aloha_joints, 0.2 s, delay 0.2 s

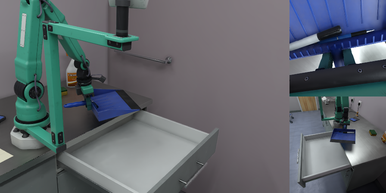R joints 0 4 145 23 23, 282 -1 202, 14 0 -99, -39 -92 -6, 22. Camera -476 -976 758, 71 59 -38, 65 -76 5
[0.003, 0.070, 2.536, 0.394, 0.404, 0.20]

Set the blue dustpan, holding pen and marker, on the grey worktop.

[-0.413, 0.110, 2.549, 0.434, 0.764, 0.00]
